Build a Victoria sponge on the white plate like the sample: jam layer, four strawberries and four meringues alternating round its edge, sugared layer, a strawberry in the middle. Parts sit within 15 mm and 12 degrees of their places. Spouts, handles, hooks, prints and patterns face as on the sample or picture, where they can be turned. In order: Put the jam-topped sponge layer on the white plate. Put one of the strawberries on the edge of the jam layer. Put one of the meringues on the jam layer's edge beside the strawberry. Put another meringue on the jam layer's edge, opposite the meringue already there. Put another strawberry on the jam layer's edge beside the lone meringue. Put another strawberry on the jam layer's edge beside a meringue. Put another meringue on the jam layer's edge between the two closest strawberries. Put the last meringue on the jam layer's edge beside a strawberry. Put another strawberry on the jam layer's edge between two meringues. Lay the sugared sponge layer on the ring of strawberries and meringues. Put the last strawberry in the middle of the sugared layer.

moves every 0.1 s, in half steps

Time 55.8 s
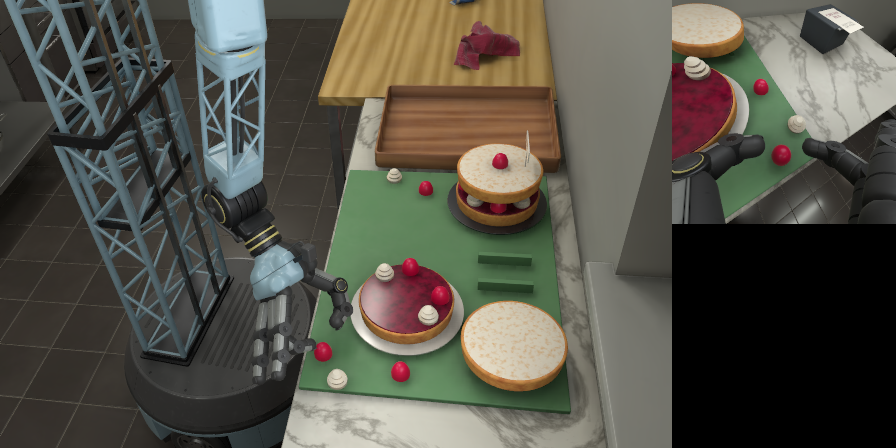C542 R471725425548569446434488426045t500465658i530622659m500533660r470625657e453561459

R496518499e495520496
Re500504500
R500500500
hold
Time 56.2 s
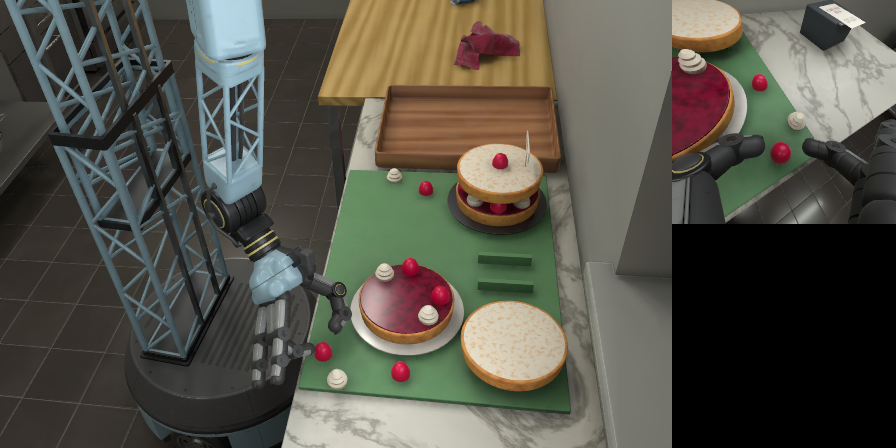C542 R470726424548569446434488426045t500465658i530622659m500533660r470625657e452564458

hold
R495514504t500503500m500498500
R491526506t500507500m500495500
R492532504501500498500m500495500
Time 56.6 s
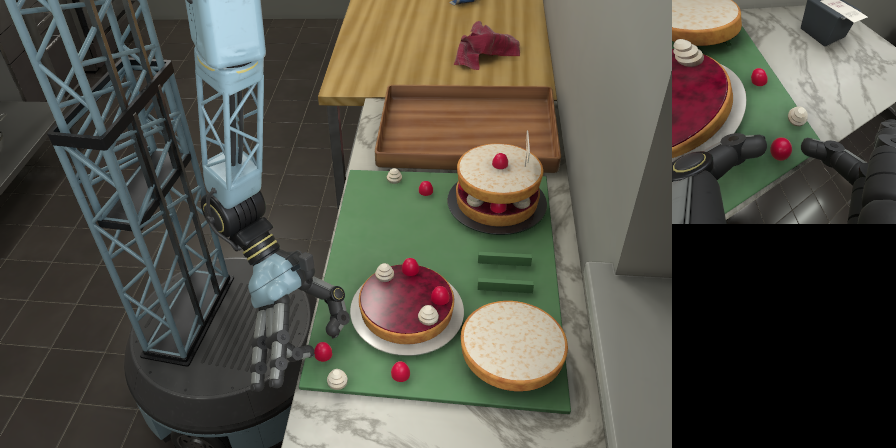C542 R469729425548569446434488426041t500467658i530622659m500531660r470625657e451567458

R497528500m500495500
R500520500t500503500m500495500
R502512501t500503500m500495500
Rm500495500
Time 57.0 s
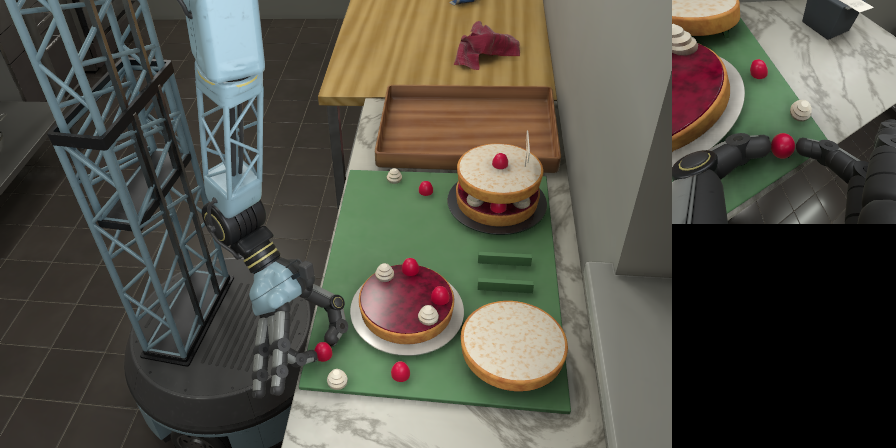C542 R469733425549569446434489426030t500472658i530622659m500525660r470625657e450571457

R500502500t500503500m500495500
Rt500503500m500495500
Rt500501500m500499500
Rt500500499i500501499m500498499r500498502
Rt500501498i500498502m500496497r500493506
